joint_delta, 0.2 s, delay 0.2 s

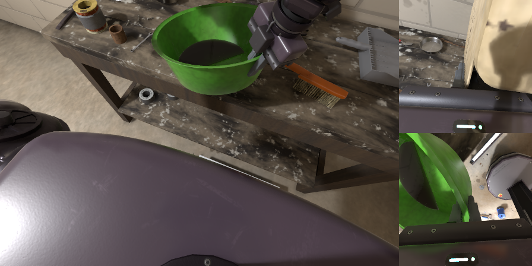R joints 133 18 -113 104 -54 35 46, 446 33 1066, 4 24 -97, -66 -72 -20, 10. L joints 54 82 -23 114 -60 -15 -63, 591 372 1191, 89 -8 -45, -1 -99 16, 3. Torso joints 693. Head 23 66. Camera 112 26 1380, 37 16 -91, 39 -92 0

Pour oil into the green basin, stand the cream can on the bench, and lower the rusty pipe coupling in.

R503508502508508506475490 L490692462549501599643497 E500500
